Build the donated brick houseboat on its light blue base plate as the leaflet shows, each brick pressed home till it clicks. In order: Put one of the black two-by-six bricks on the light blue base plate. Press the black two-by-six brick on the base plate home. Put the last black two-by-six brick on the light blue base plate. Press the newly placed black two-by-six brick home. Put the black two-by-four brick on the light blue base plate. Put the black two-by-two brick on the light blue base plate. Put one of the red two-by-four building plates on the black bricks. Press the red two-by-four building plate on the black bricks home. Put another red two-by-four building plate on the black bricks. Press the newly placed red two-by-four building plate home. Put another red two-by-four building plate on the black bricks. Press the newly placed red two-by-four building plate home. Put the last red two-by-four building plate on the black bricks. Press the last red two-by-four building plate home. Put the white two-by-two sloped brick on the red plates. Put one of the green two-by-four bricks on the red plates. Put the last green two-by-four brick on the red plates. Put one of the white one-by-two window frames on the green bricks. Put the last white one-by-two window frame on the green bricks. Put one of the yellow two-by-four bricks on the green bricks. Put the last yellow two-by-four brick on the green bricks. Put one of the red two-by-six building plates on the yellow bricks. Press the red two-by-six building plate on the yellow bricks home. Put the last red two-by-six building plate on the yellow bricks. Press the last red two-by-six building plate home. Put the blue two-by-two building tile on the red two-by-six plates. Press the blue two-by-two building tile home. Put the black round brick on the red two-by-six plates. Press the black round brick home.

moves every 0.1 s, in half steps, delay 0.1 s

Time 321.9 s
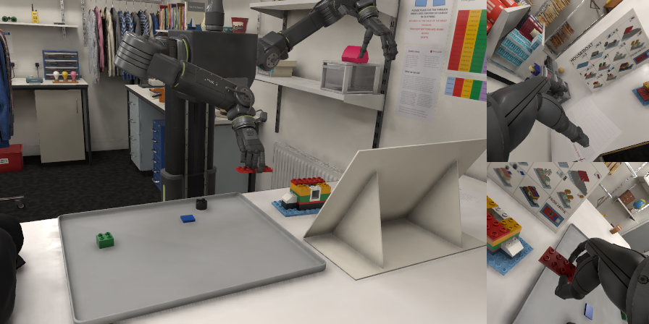C517 R514590517500600501538500408016t515520591i515559591m505538552r492535547l482535543e439516514 L601514579500600500441500581081t513510603i518411604m503411605r489410602l476412586e581477673

R635492530499504498500e643486539
R630494527499504498500e629494547
R621502526499504498500e618508551
R603512523
R580522519499502498500
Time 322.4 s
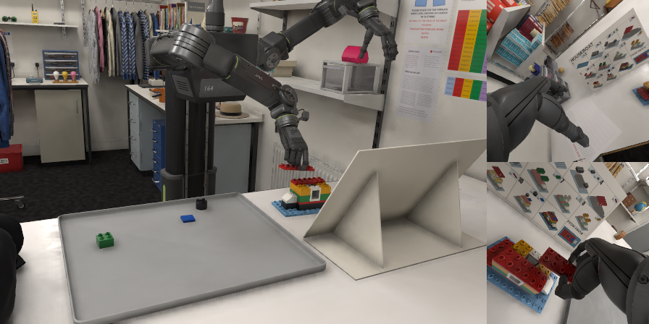C517 R543589523500600501535501406016t515519591i515559591m505538552r492535547l482535543e470512523 L601514579500600500441500581081t513510603i518411604m503411605r489410602l476412586e581478673

R549530511
R522530507
R504522500
R498510501499500498500
R496502500
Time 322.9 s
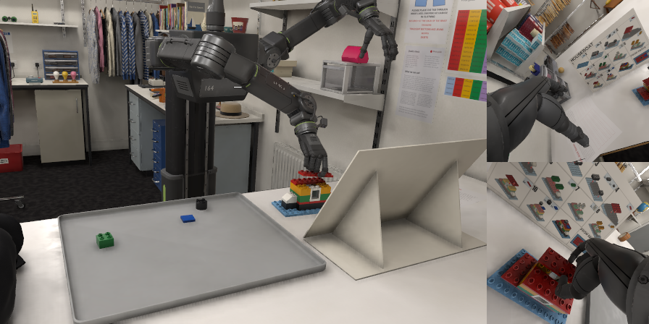C517 R555595526500600500534501406016t515519591i515559591m505538552r492535547l482535543e480517528 L601514579500600500441500581081t513510603i518411604m503411605r489410602l476412586e581477673

hold
hold
hold
hold
hold
